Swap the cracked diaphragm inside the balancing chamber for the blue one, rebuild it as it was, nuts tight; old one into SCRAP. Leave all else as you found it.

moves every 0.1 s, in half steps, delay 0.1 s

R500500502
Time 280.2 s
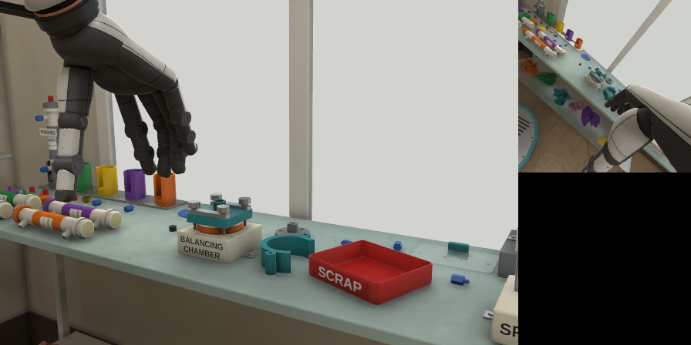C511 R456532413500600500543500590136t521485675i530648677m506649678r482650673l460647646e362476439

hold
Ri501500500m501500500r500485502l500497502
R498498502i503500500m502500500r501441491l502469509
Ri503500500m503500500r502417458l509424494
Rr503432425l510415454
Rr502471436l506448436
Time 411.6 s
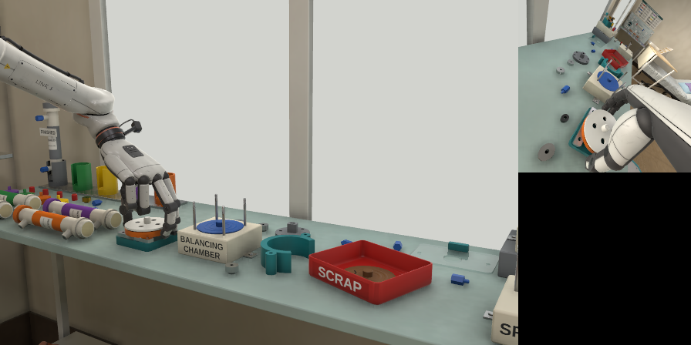C511 R440584535500600500582500442106t522502677i534629678m509630678r486557594l470556585e359485466

Rt500504500i500494500m500495500
Rt500504500i500494500m500495500
Rt500504500i500494500m500495500
Rt500499500i500499500m500495500
Rm500495500
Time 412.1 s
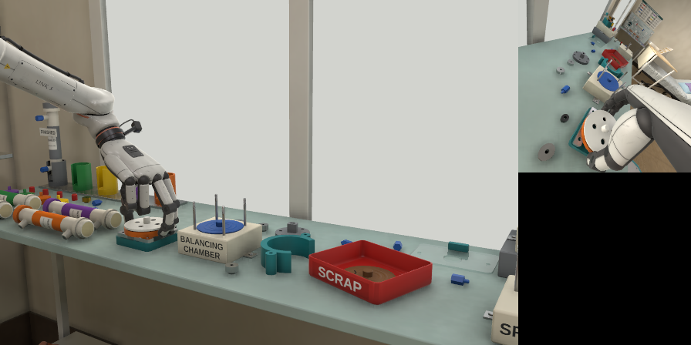C511 R440584535500600500582500442094t521507677i534622678m509623678r486557594l470556585e359485466

Rt500504500i500498500m500499500r500500499l501500499
R498498498t500511500i500495500m500498499r500501496l501500497
Rt500515500i500493500m500497499r500500496l501500496
R500494498i499493500m500495499r500500496l501501496
R500484498t501514500i499492500m500493499r500500496l501501496
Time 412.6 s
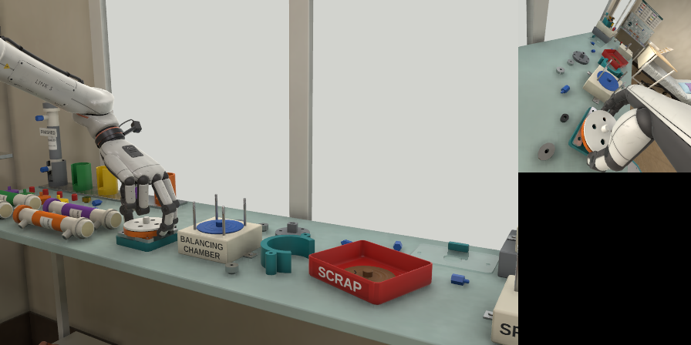C511 R439584535500600500582500442092t521508677i534621678m509622678r486557590l470556581e359485466

R500476498r500500496
R500474500r500501496l500501497
R500458500500502500500r500501496l500501497
R500430498500506500500
R508412494500510500500r500501496l500501497
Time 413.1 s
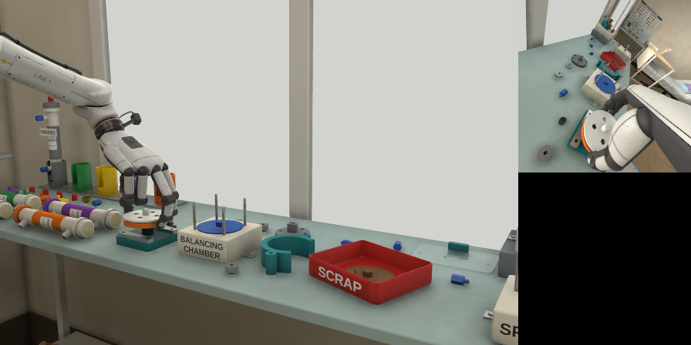C511 R440576535500600500581500441092t521508677i534621678m509621678r486558584l470558576e358484464

R524412491500512500500
R546434483500512500500
R569462472498510500500r499502498l500501498
R585486466498510502500
R589498465500510500500
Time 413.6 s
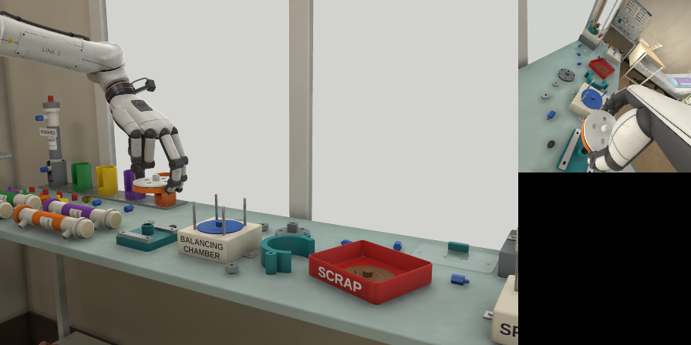C511 R451559530500600500575500433092t521508677i534621678m509621678r486560580l469559573e363486467

R587500464500510498500
R589498465500510498500
R589502465500510498500
R583510466500510498500
R565512474500508496500
